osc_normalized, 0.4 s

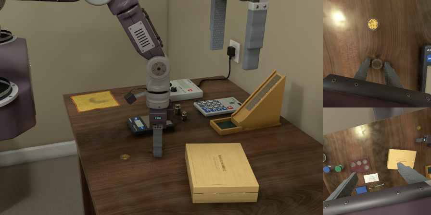R 497 -276 408, 0 0 -100, 0 100 0, 110. L 480 80 12, 0 0 -100, 32 95 0, 38. Camera 165 -847 599, 30 86 -42, 94 -33 1

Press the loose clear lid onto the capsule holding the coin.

[0.000, 0.000, 0.000, 0.000, 0.000, 0.000, -1.00, 0.002, -0.001, 0.002, 0.000, 0.000, 0.000, 0.56]
